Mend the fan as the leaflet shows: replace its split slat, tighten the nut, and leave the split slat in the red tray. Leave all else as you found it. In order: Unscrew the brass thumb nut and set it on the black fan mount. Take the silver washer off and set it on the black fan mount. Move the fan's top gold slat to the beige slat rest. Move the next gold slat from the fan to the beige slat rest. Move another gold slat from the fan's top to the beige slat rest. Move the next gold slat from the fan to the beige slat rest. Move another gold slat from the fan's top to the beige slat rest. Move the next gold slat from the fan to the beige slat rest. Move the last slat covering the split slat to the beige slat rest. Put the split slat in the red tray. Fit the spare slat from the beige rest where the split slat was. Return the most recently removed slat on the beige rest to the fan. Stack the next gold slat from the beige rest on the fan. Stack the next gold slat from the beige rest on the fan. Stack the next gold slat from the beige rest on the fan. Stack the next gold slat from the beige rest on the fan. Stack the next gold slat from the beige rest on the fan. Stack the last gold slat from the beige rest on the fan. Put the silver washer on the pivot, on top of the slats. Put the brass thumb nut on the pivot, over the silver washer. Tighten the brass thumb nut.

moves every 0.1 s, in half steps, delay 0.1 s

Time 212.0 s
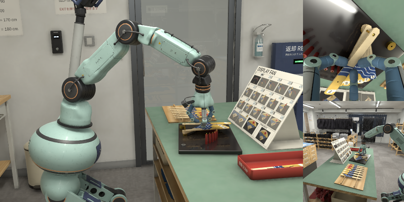C512 R550595565500598518497482598022t500479632i515510632m485509632e479499592

R499504498
R499506498
R500508500
R501510502
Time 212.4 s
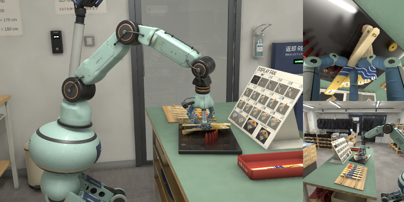C512 R550596565500598518497482598022t500479632i515510632m485509632e480499591

R501512502
R500512500
R500512500
R500512500
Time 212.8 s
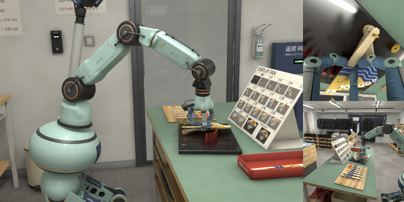C512 R550598565500598518497482598022t500479632i515510632m485509632e480500591

R500510500
R500508500
hold
hold
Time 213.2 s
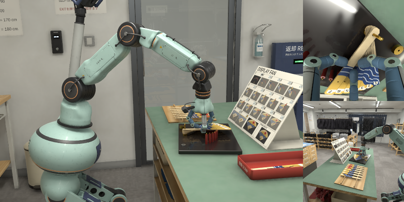C512 R550600565500598518497482598022t500479632i515510632m485509632e481501591

hold
Rt500501499i501499499m500499499
Rt500498500i504501500m496501500
Rt500497501i506503501m493503501
Rt500497500i507503501m493503501
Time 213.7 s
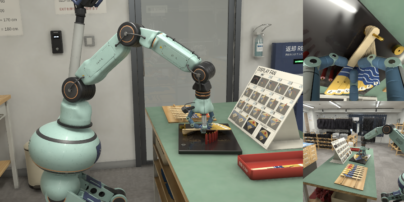C512 R550601565500598518497482598023t500478632i515510631m485510632e481501591

Rt500498500
Rm497502501
Ri501500500m498501500
R500498500m498501500
R500490500
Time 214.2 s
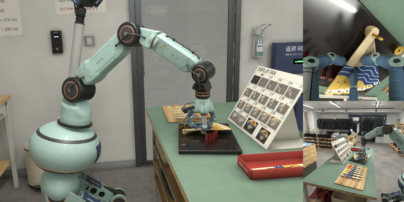C512 R550600565500598518497482598035t500475632i522513632m478513633e481501591

R499478503m500499500
R498456520m501499500
R496440544
R496446578500498500500
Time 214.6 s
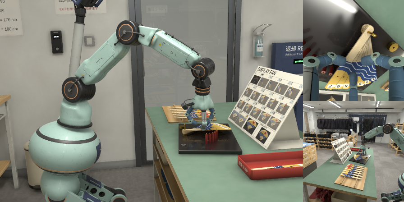C512 R550595567500598518497482598035t500475632i522513632m477513633e479498592

R494464610500496500500
R492482628501494502500
R492492634501494502500
R494498634500494500500
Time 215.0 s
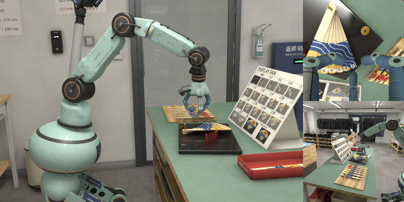C512 R548587592499599517494483598034t500475632i522513632m478512632e472489606

R494502634
R492512628503496501500
R493526613503496501500
R497546582502496499500
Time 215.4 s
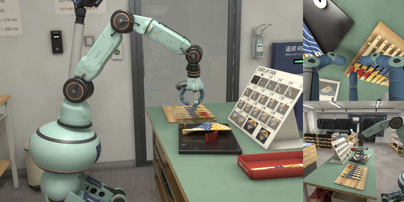C512 R547588617498599517491483598034t500475632i522513632m478512632e470487614

R498560549
R500560523
R500548506
R498528501
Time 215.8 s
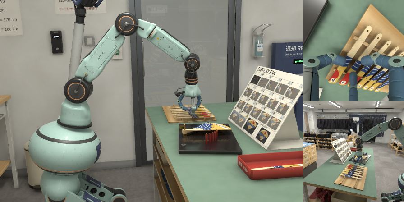C512 R546599630498599517489483598034t500475632i522513632m478512632e474490618

hold
R500500500
hold
hold
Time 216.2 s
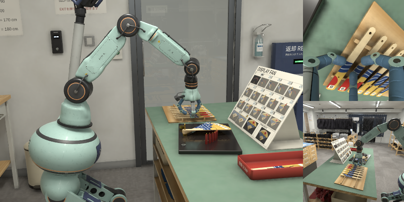C512 R546602630498598517489483598034t500475632i522513632m478512632e475491618

R501506502
R501512502500502500500
R501516502
R500516500
R498510501
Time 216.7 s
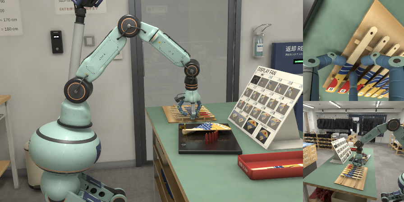C512 R546605631498598517490483598034t500475632i522513632m478512632e477492619

hold
hold
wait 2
Rt500505500i496498500m504498500
hold
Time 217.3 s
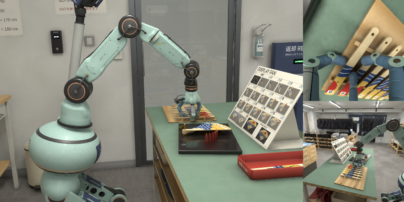C512 R546606631499598517490483598034t500475632i522512632m478512632e477492619

Ri496498500m504498500
Rt500503500i496498500m504498500
Rt500499499i499499499m501499499
Rt500501498i497498498m503498498
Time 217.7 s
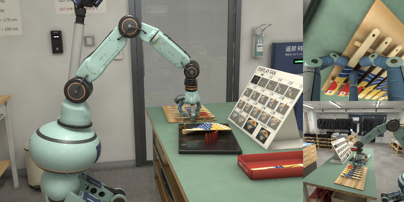C512 R546606631498598517490483598026t500479633i518511633m482511632e477492619

hold
Rt500503499m503498498
Ri498498499m503498499
Ri498498499
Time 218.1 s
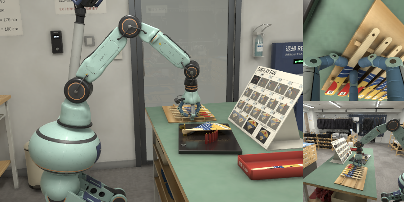C512 R546606631498598517490483598024t500479632i517510631m483510632e477492619

hold
R500494500
R500484500
R501462496
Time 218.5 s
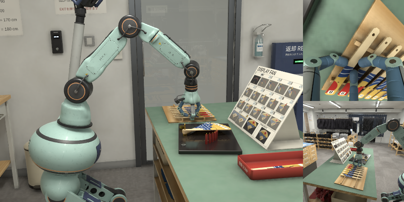C512 R546605631498598517490483598023t500479632i516510632m484510632e477492619

R501438485
R501430461500504500500
R505438430500508500500
R507454404501510502500
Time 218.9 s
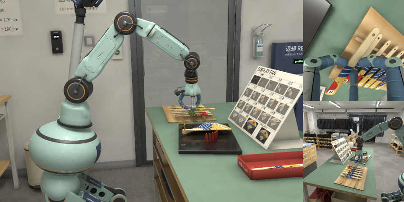C512 R546594627499598517491483598023t500479632i516510632m484510632e472488617

R507472387501510502500
R506486379498510501500
R507496375498510501500
R508500372500512500500
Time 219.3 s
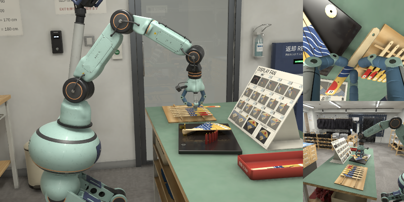C512 R548587603500598518499482598023t500479632i516510632m484510632e471487609

R507502370500512500500
R508504377498512501500
R506508385498512501500
R505518411497508499500
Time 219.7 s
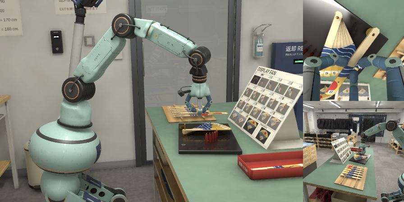C512 R550587573501598518509482598023t500479632i516510632m484510632e476495595

R503530448497504499500
R502528480
R501514496
hold
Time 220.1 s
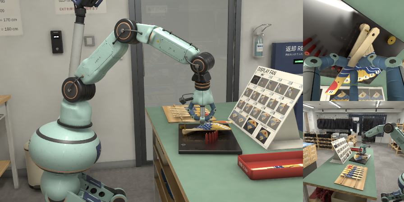C512 R550592562502598517511482598023t500479632i516510632m484510632e478498591

hold
hold
R501502502500502500500
R501506502
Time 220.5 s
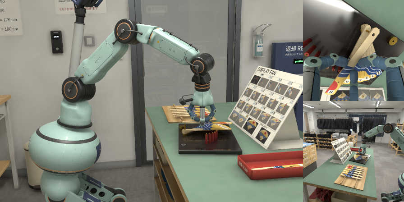C512 R550592562502599517511483598023t500479632i516510632m484510632e478498591

R500508500
R500508500
hold
hold
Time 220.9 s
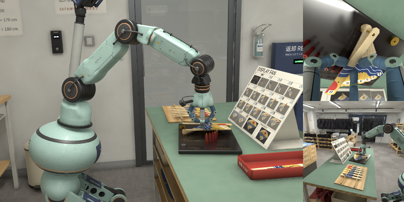C512 R550594563502598517512483598023t500479632i516510632m484510632e478498591

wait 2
R500502500
R500506500
R498508501
R500506500
R499504498
